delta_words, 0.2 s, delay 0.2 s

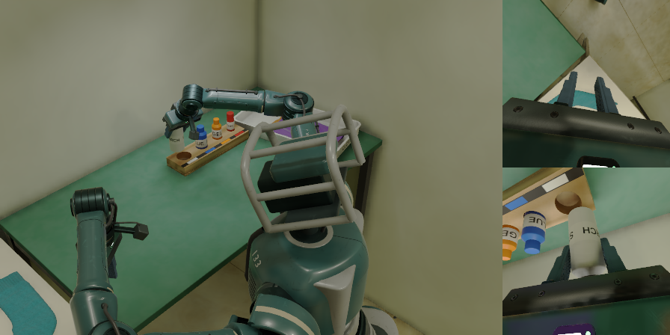R -246 938 1478, -36 82 44, -78 -1 -62, 46. L -305 874 795, 0 100 1, -14 1 -99, 30. Base. Camera 1073, 0 59 81, 100 1 0

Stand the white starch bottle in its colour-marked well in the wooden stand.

R right 14 down 23 away 14 cw 2 close 3 L right 0 B500500500
